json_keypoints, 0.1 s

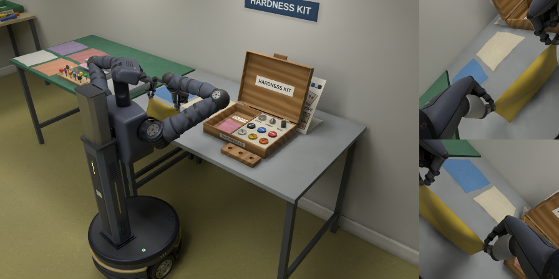R 354 -46 116, -9 -1 -100, 96 25 -9, 0, tips 15 38 124, 17 52 125, 7 45 63, -10 43 56, -22 42 51. L 340 170 116, -9 0 -100, -98 16 9, 0, tips 15 -40 125, 16 -53 126, 6 -45 63, -10 -43 56, -22 -42 51. Base. Camera -859 -1468 1123, 60 59 -55, 69 -72 -1
{"right": {"points": [364.1, -44.7, 236.0, 343.9, -48.5, 117.4, 363.2, -43.4, 115.6], "thumb": [15.0, 38.3, 124.3], "index": [16.5, 52.3, 125.3], "middle": [6.5, 44.9, 62.6], "ring": [-10.3, 43.1, 56.1], "little": [-22.0, 41.8, 51.3]}, "left": {"points": [350.2, 169.3, 236.0, 329.8, 171.3, 117.3, 349.5, 168.1, 115.6], "thumb": [14.8, -39.6, 125.2], "index": [16.3, -53.1, 126.1], "middle": [6.4, -44.9, 62.9], "ring": [-10.2, -43.3, 56.0], "little": [-21.9, -41.5, 51.1]}, "base": [0.0, 0.0, 0.000]}

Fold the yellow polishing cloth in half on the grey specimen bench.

{"right": {"points": [380.2, -44.8, 224.8, 358.2, -47.5, 106.4, 377.4, -42.4, 104.4], "thumb": [17.9, 63.6, 112.9], "index": [21.5, 27.7, 112.5], "middle": [6.5, 44.8, 62.9], "ring": [-10.7, 42.5, 55.7], "little": [-21.6, 41.8, 51.3]}, "left": {"points": [365.1, 171.0, 224.7, 343.2, 172.6, 106.3, 363.1, 169.3, 104.3], "thumb": [17.8, -68.2, 112.3], "index": [22.2, -24.8, 112.2], "middle": [6.4, -45.0, 62.9], "ring": [-10.6, -43.1, 55.5], "little": [-21.2, -40.6, 51.5]}}
